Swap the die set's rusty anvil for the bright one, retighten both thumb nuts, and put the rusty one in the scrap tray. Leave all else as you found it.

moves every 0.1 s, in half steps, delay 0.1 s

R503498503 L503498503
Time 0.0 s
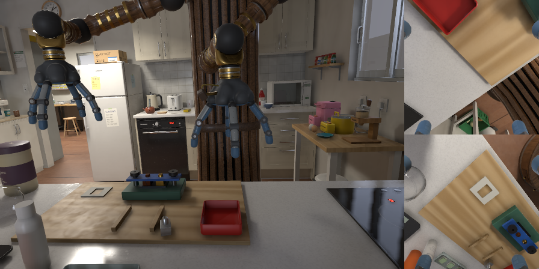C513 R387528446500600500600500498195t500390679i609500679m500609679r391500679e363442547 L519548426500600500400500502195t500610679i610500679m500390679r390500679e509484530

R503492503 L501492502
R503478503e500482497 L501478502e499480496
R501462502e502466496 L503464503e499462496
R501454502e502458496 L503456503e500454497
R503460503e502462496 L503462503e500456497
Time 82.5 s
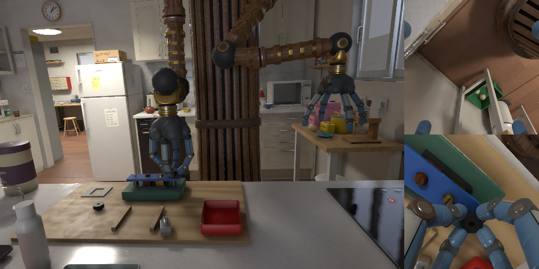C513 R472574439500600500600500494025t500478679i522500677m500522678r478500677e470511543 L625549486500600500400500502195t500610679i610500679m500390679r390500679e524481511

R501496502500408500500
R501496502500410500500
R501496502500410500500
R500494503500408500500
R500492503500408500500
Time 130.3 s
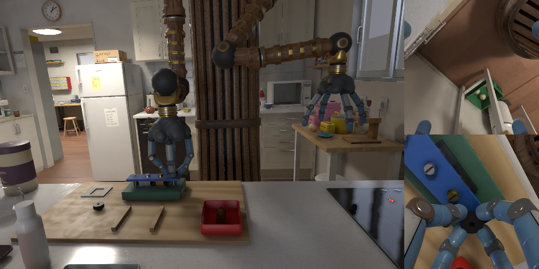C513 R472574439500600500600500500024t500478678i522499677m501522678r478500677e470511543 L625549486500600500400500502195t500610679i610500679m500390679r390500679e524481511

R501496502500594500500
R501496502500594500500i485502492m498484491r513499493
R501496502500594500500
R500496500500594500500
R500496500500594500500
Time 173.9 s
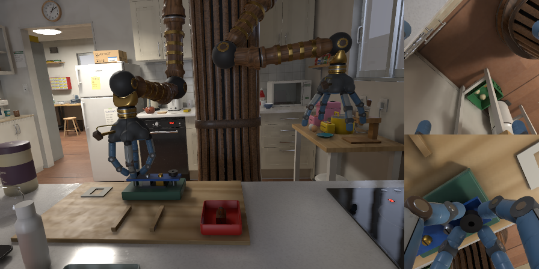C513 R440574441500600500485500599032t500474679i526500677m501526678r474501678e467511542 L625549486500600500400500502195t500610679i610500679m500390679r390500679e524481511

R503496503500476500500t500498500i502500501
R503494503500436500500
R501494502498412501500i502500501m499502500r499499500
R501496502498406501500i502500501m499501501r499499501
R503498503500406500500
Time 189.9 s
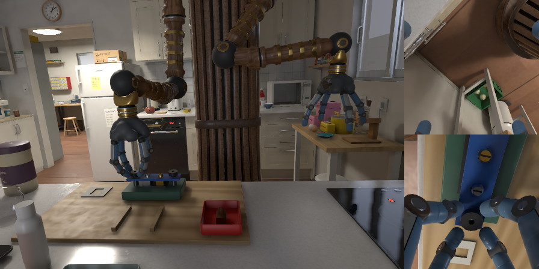C513 R440573441500600500445500417038t500471679i529500679m501528678r471500678e467511542 L625549486500600500400500502195t500610679i610500679m500390679r390500679e524481511

R501498502500406500500
R501498502500406500500
R501498502500406500500
R501498502500406500500
R501498502500406500500
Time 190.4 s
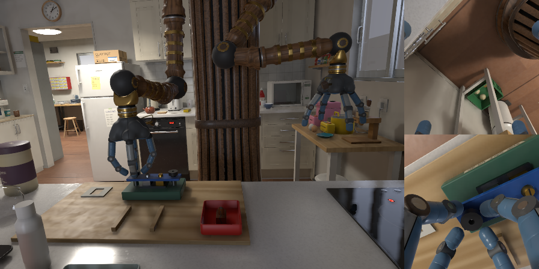C513 R440573441500600500531500405038t500471679i529500679m501528678r471500678e467511542 L625549486500600500400500502195t500610679i610500679m500390679r390500679e524481511

R503498503500408500500
R503498503500408500500
R501498502498406501500
R501498502498406501500
R503498503500406500500
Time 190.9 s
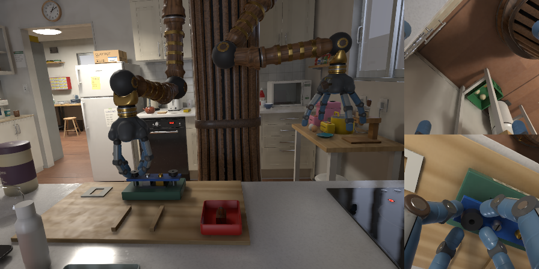C513 R440573441500600500594500465038t500471679i529500679m501528678r471500678e467511542 L625549486500600500400500502195t500610679i610500679m500390679r390500679e524481511

R503498503500406500500
R501498502500406500500
R501498502498406501500t500501500m499501501
R501502502498406501500t500506500i495500500m499497501r504500501
R503504503500408500500m500496501
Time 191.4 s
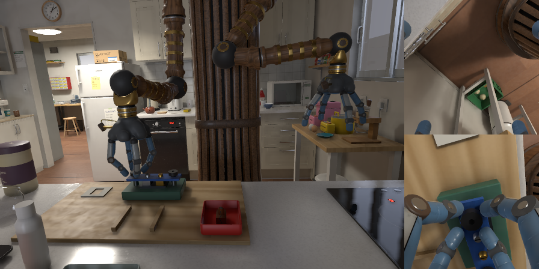C513 R440573441500600500585500552038t500472679i529500679m500529679r471500678e467511542 L625549486500600500400500502195t500610679i610500679m500390679r390500679e524481511

R501504502500426500500t500505500i495500500m500495500r505500500
R501502502500462500500t500502499i498500499m500498499r502500499
Rt500505497i493500496m500493496r507500496
Rt500509495i488500493m500487493r513500493
hold
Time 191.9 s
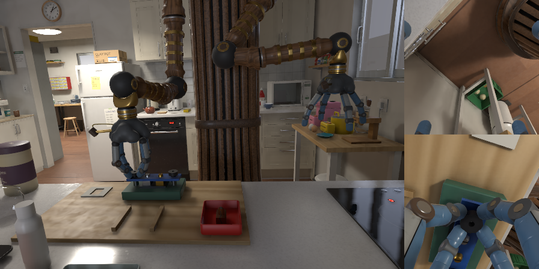C513 R440575441501600500555500583026t500477678i523500678m500523678r477500678e467511542 L624549486500600500400500502195t500610679i610500679m500390679r390500679e524481511

R503496503498518501500t500509495i488500494r512500494
R503496503498554501500m500489494
R501496502500584500500t500509495
R501496502500594500500t500511494i486500493m500487493r514500493
R501496502500594500500t500513493i483500491m499484491r517499491
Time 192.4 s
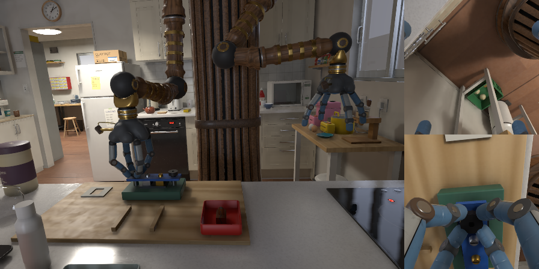C513 R440575441500600500586500550024t500478678i522500677m500522677r478500677e467511542 L625549486500600500400500502195t500610679i610500679m500390679r390500679e524481511

R503496503500592500500i482500490m499482490r518499490
R503496503500592500500t500513493
R501496502500592500500
R501496502500594500500
R501496502500594500500
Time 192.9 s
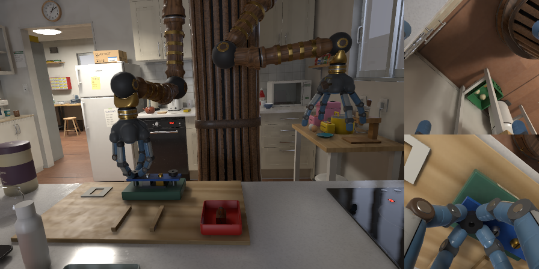C513 R440575441500600500594500465024t500478678i522500677m500522677r478500677e467511542 L625549486500600500400500502195t500610679i610500679m500390679r390500679e524481511

R501496502500592500500
R501496502500592500500
R501496502500594500500
R501496502500594500500
R501496502500592500500
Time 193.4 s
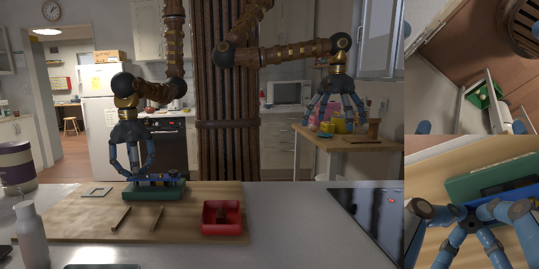C513 R440575441500600500531500405024t500478678i522500677m500522677r478500677e467511542 L625549486500600500400500502195t500610679i610500679m500390679r390500679e524481511

R501496502500592500500
R501496502500594500500
R503496503500594500500
R503496503500592500500
R503496503500592500500
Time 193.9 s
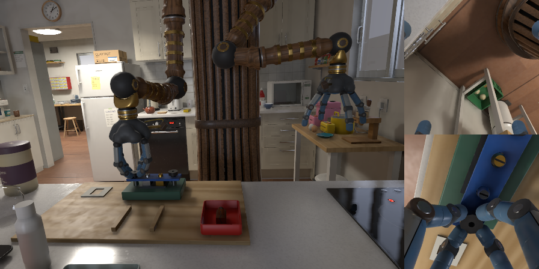C513 R440575441500600501445501416024t500478678i522500677m500522677r478500677e467511542 L625549486500600500400500502195t500610679i610500679m500390679r390500679e524481511

R503496503498592501500
R503496503498586501500
R503496503500576500500
R501496502499568498500i483500491r517498490
R501496502500566500500
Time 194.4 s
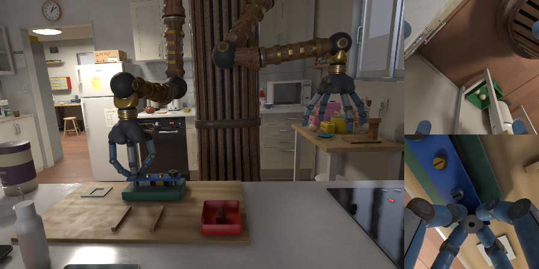C513 R440575441500600501402500481024t500478678i522500677m501522677r478501677e467511542 L624549486500600500400500502195t500610679i610500679m500390679r390500679e524481511

R503496503500568500500
R501496502500568500500
R501496502498568501500i482502491r517496491
R501496502498568501500i482503490m496483490r517495491
R501494502500570500500
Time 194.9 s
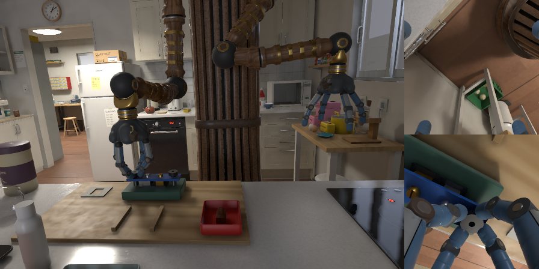C513 R440575441500600500410500543024t500478678i522498678m503522677r479502677e467511542 L625549486500600500400500502195t500610679i610500679m500390679r390500679e524481511

R501496502500570500500i482505490m493483490r516493491
R500496500500570500500
R500496500500570500500i481508490m491483490r515490491
R498496501500556500500
R498496501500538500500i481510489m488482490r515488491
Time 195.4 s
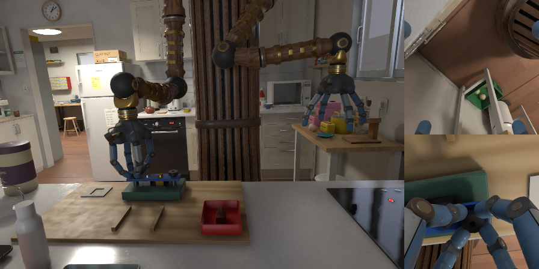C513 R440575441500600500452500588024t500478678i523496678m506522677r479505677e467511542 L625549486500600500400500502195t500610679i610500679m500390679r390500679e524481511

R503498503500486500500t501514492i482512489m487483490r516485490
Rt501514493i484514491m486483491r518483490
hold
hold
Rt501514492i485514491m488483490r519485489
R503498503500500500500
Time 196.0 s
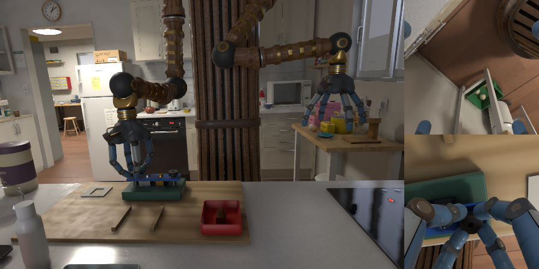C513 R440575441501600500450500586025t500478678i521497677m503522677r477504677e467511542 L624549486500600500400500502195t500610679i610500679m500390679r390500679e524481511

hold
hold
Rt501514492i485514491m487482490
R501498502500500500500
hold
R503498503
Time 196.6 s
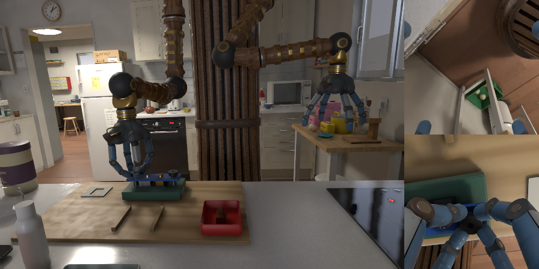C513 R439575441501600500448501585024t500478678i520498677m502522677r476504678e467511541 L625549486500600500400500502195t500610679i610500679m500390679r390500679e524481511

hold
R501498502500500500500
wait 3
Rt501512494i488510493m490484491r518488490
R505498503498506501500t500505498i495504498m496493497r508496497
R508498507500510503500t500499500i501500500m500501500r499500500
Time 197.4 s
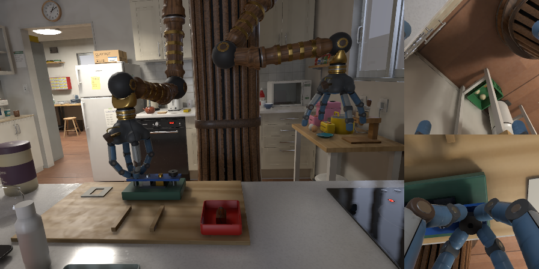C513 R439575441501600500446500584025t500478678i520498677m501522677r476504678e467511541 L625549486500600500400500502195t500610679i610500679m500390679r390500679e524481511

hold
Rt500499499i501502499m498502500r498499500
Rt500498499i501502499m498502499r497499500
Rt500497499i502502499m498503499r497499500
Rt500498500m498502500r498500500
